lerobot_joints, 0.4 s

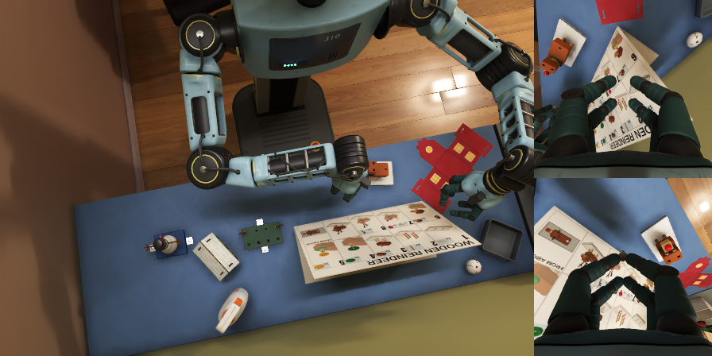R joints 72 13 -74 104 66 -94 -47, 421 59 909, 18 16 -97, -67 74 0, 6, tips 19 -11 131, 19 11 132, -19 7 131, -19 -6 131. L joints 56 54 -35 98 -101 103 64, 516 285 970, 16 -22 -96, 86 51 3, 17, tips 18 17 131, 19 -16 131, -19 -17 131, -19 16 131. Torso joints 642. Base. Camera 529 -186 1869, -18 4 -98, 19 98 0
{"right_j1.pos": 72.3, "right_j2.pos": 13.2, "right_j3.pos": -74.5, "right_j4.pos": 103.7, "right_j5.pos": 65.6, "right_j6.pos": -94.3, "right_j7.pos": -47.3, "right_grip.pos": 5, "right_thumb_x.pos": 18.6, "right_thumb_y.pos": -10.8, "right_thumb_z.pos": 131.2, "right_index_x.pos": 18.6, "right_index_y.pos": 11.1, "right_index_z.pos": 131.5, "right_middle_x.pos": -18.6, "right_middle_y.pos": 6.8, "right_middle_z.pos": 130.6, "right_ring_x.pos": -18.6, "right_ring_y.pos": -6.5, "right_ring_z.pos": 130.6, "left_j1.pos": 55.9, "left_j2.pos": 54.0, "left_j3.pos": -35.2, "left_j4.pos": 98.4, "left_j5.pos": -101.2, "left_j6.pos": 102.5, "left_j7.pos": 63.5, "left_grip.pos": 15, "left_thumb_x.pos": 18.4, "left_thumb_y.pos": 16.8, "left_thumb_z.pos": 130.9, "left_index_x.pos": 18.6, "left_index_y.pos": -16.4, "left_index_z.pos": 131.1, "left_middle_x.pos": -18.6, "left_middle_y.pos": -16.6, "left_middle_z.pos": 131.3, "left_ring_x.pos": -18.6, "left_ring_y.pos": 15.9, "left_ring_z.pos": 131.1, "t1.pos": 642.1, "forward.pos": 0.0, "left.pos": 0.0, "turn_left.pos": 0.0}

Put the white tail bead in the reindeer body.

{"right_j1.pos": 73.8, "right_j2.pos": -5.9, "right_j3.pos": -79.2, "right_j4.pos": 86.2, "right_j5.pos": 64.4, "right_j6.pos": -88.2, "right_j7.pos": -56.3, "right_grip.pos": 0, "right_thumb_x.pos": 18.6, "right_thumb_y.pos": -6.2, "right_thumb_z.pos": 129.4, "right_index_x.pos": 18.6, "right_index_y.pos": 3.6, "right_index_z.pos": 128.8, "right_middle_x.pos": -18.6, "right_middle_y.pos": 3.8, "right_middle_z.pos": 129.4, "right_ring_x.pos": -18.6, "right_ring_y.pos": -3.4, "right_ring_z.pos": 129.3, "left_j1.pos": 55.9, "left_j2.pos": 54.0, "left_j3.pos": -35.2, "left_j4.pos": 98.4, "left_j5.pos": -101.2, "left_j6.pos": 102.5, "left_j7.pos": 63.5, "left_grip.pos": 15, "left_thumb_x.pos": 18.3, "left_thumb_y.pos": 16.8, "left_thumb_z.pos": 130.9, "left_index_x.pos": 18.6, "left_index_y.pos": -16.4, "left_index_z.pos": 131.4, "left_middle_x.pos": -18.6, "left_middle_y.pos": -16.7, "left_middle_z.pos": 131.3, "left_ring_x.pos": -18.6, "left_ring_y.pos": 16.9, "left_ring_z.pos": 131.2, "t1.pos": 642.6, "forward.pos": 0.0, "left.pos": 0.0, "turn_left.pos": 0.0}
